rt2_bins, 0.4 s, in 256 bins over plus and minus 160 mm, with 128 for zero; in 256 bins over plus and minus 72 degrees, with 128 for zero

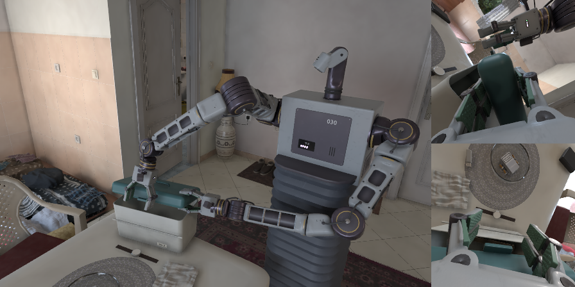R 574 -530 950, 30 -7 -95, 24 -96 15, 88. L 427 -417 936, 31 -95 0, -25 -8 96, 54. Camera 1217 333 1612, -74 -56 -36, -61 79 3

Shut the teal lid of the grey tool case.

0 117 127 120 128 128 128 56 128 128 128 128 128 128 156
